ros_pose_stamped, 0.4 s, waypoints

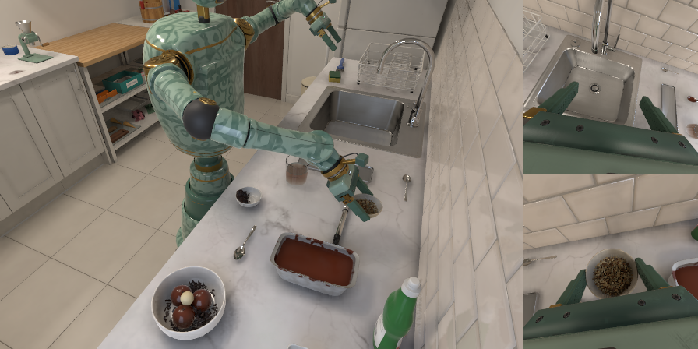R 692 -288 122, 71 4 -70, 7 -100 1, 84. L 417 381 330, 71 6 -70, 8 -100 0, 110. Base. Camera 687 -973 716, -31 72 -62, 91 40 0
right_pose: {position: {x: 0.6916, y: -0.2879, z: 0.1222}, orientation: {x: -0.921, y: -0.032, z: -0.387, w: 0.010}}
right_gripper: {position: 0.0836}
left_pose: {position: {x: 0.4171, y: 0.3808, z: 0.3298}, orientation: {x: -0.922, y: -0.038, z: -0.386, w: 0.016}}
left_gripper: {position: 0.1100}
base: {forward: 0.0000, left: 0.0000, turn_left: 0.000}

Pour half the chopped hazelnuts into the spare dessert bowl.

right_pose: {position: {x: 0.6252, y: -0.3667, z: 0.1378}, orientation: {x: -0.922, y: -0.032, z: -0.386, w: 0.011}}
right_gripper: {position: 0.0791}
left_pose: {position: {x: 0.4167, y: 0.3809, z: 0.3300}, orientation: {x: -0.922, y: -0.038, z: -0.386, w: 0.017}}
